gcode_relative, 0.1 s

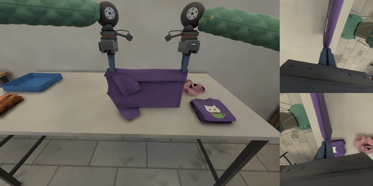R 644 -229 259, -14 1 -99, 99 -5 -14, 3. L 661 103 261, -13 1 -99, -99 5 13, 3. Base. Camera 151 -5 442, 85 -3 -53, -4 -100 0

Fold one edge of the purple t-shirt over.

T1 G91 G1 X10.8 Y-0.2 Z-7.8 A0.1 B0.7 C0.1 S1.1
T2 G91 G1 X10.9 Y-0.5 Z-8.2 A0.0 B0.9 C0.0 S0.0
